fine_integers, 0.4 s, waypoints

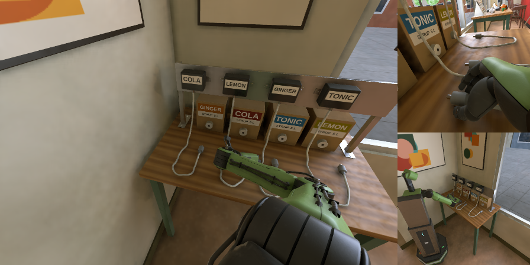R 311 -608 21, 32 -61 -73, -86 -51 5, 34, tips 15 22 124, 24 71 125, 6 71 125, -10 40 66. Base. Head -46 40. Camera 109 -61 631, 53 -55 -65, -72 -70 0
31125,-60812,2125,22657,-12695,8619,3363,1544,2227,12412,2368,7111,12525,627,7068,12516,-995,4028,6639,0,0,0,-8005,7009

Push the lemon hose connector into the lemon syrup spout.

31149,-60822,1812,22698,-12765,8670,2220,1500,2732,12414,2369,6322,12527,627,6282,12520,-994,4029,6653,5,0,3,-7991,7012
